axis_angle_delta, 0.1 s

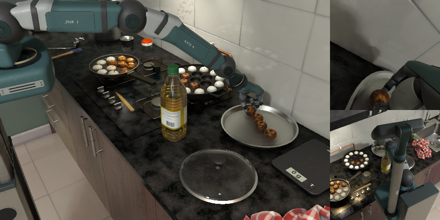R 808 -173 43, 6 -1 -100, 97 -25 7, 9, tips 15 30 124, 15 64 125, 6 43 72. Base. Camera 95 -955 708, 35 76 -55, 90 -43 -3

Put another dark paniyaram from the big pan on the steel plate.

position: -0.1 0.0 -0.1; rotation: -0.25 -0.61 0.75 0.1; gripper: 0.7; thumb: 0.0 0.1 0.0; index: 0.0 -0.1 0.0; middle: 0.0 0.0 0.0
base: 0.0 0.0 0.0
